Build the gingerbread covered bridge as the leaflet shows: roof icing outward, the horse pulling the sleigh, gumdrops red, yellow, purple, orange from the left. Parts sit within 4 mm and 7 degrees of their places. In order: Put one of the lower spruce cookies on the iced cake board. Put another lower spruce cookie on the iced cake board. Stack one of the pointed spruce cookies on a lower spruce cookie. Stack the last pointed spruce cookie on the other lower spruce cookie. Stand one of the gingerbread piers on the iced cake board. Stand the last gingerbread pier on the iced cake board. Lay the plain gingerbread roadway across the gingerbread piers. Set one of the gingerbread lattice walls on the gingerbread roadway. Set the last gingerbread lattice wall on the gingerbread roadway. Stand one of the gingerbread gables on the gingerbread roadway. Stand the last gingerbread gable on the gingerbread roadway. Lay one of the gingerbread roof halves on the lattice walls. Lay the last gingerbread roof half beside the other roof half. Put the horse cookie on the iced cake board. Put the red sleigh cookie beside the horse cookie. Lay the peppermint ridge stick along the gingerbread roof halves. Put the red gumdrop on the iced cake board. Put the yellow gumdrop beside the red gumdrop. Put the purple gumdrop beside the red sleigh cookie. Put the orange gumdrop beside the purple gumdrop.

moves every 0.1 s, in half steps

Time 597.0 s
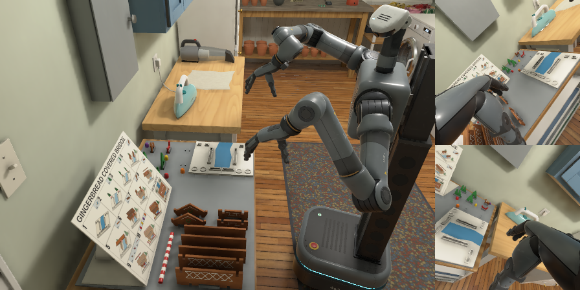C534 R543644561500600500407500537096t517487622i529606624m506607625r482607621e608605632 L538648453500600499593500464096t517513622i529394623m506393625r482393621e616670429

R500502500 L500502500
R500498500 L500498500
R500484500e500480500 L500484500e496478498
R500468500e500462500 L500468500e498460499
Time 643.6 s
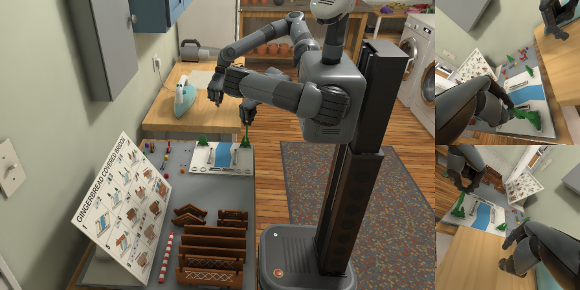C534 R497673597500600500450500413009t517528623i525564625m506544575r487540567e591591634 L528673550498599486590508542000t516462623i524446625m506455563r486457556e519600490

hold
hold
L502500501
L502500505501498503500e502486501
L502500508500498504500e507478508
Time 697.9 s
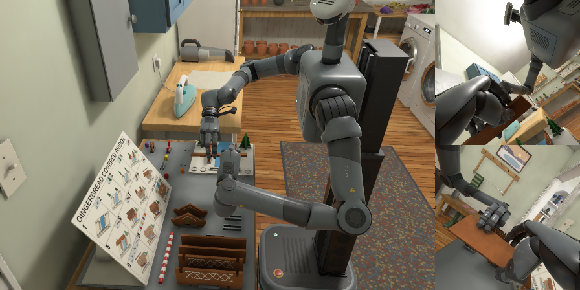C534 R493667484500588453491454412056t517510623i527582625m506583625r487540567e540637606 L512666476506542590496591458001t516461623i524443624m506444624r487458557e593663402

Rt500514499i500496500m500493499r500500497
Rt501522497i499492499m500490498
Rt501522497i499490499m500489498r500500497
Ri499489499m500488498r500500497
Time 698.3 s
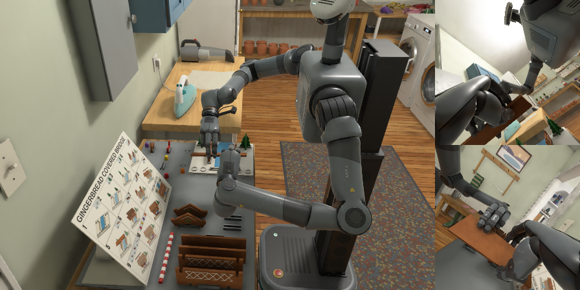C534 R493667484500588453491454412052t516514623i527582625m506582624r487540564e540637606 L512666476506542590496591458001t516461623i524443624m506444624r487458557e593663402

Rt502521497r500500497
Rm500488498r500500497
Rr500500497
Lt501491497i500505498m500505497
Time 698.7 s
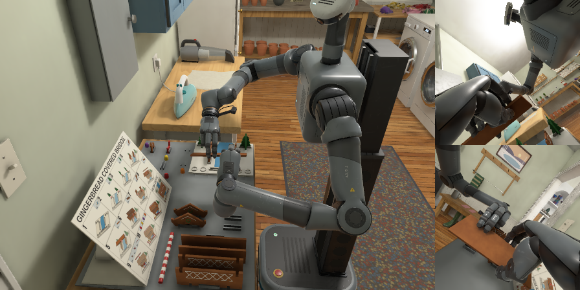C534 R493667484500588453491454412051t517514623i527581625m506581625r487540560e540637606 L512666476506542590496591458001t516461623i524443624m506444624r487458557e593663402

Rr500501497 Lt499500500i500501500m500501500
Lt500501500i500499500m500499500
Lt500501500i500498500m500498500
Rr500501499 Lt500501500i500498500m500498500
Lt500502500i500497500m500497500
Lt500508500i501493500m500493500r500501504
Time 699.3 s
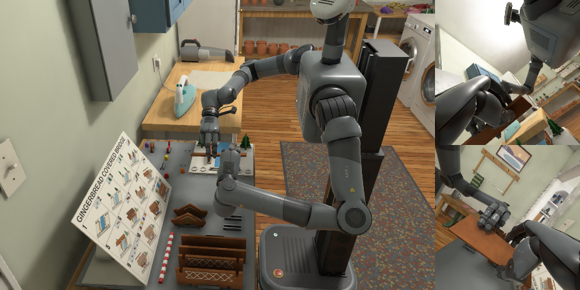C534 R493667484500588453491454412050t517514624i527581625m506581625r487542557e540637606 L512666475506542590496591458009t516465623i525439624m506440624r487458557e593663402

Li501494500r500502506
Lm500495500r500502506
Lr500501505
Lr500500504
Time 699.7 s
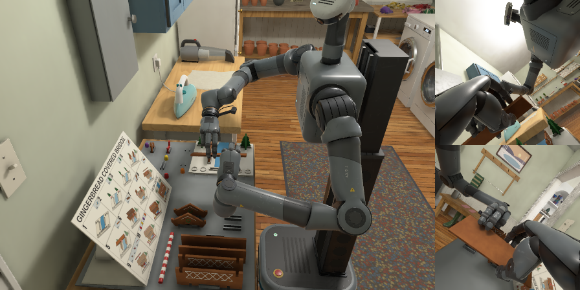C534 R493667484500588453491454412050t517514624i527581625m506581625r487542557e540637606 L512666476506542590496591458021t516472623i525434624m506434624r487460564e593663402

hold
L501496489
L500486470e483512511
R504504509502500501500 L499482452496500500500t501499500m500501500e483508507
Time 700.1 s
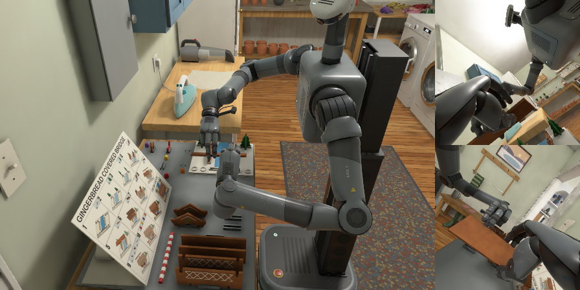C534 R493667484500588453491454412050t517514624i527581625m506581625r487542557e540637606 L512664473506543590496590458021t516472623i525434624m506434624r487460566e593663402

R506512526507500499500 L494480440488500501500t501492498i500503499m500504499r500500499e474490488
R507522549516500500500 L488490425477500501500t501498500i500501500m500501500r500500501e464470469
R508534573522500501500 L483512409464500503500t501492498i500504499m500503499r500500499e458458459
R511540588527500501500 L480528398457500504500t500503501i500499501m500500501r500500501e454452459
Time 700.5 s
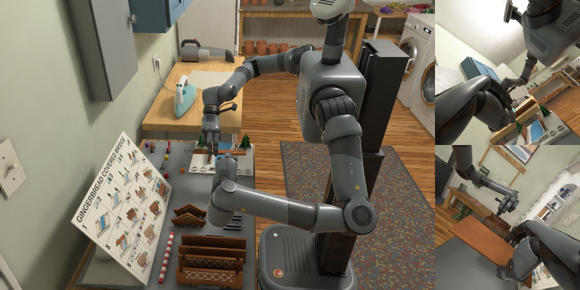C534 R494672495500593463491463408050t517514624i527581625m506581625r487542557e543634612 L509663456505558582495582443014t517467623i525436624m506436624r487460566e592657396

R513544598530500500500 L477532396455500503500t500498500i500501500m500502500r500499500e451452464
R512544600530500500500 L477534396453500502500t499505502i500499501m500499501r500500501e448452470
R511546601530500500500 L477534396452500504500m500499500e448452474
R511544597530500500500 L478532397452500504500
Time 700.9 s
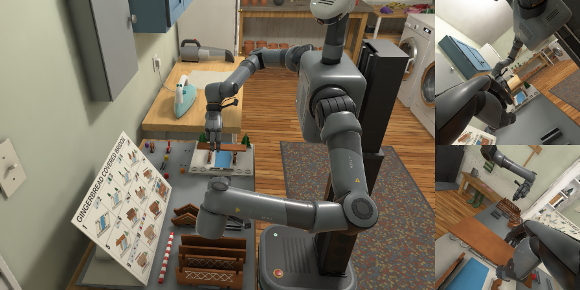C534 R496683520499599486491486401050t517514624i527581625m506581625r487542557e551627621 L502671429503584554493554416017t517470624i525436625m506436625r487460567e587646389

R512542591528500499500 L479534396451500503500t500501500
R508540568522500498500 L478536397451500503500
R505538537512500499500 L478536397452500504500
R503530515506500501500t503521497r500501500e487508491 L478536402454500505500e449468493
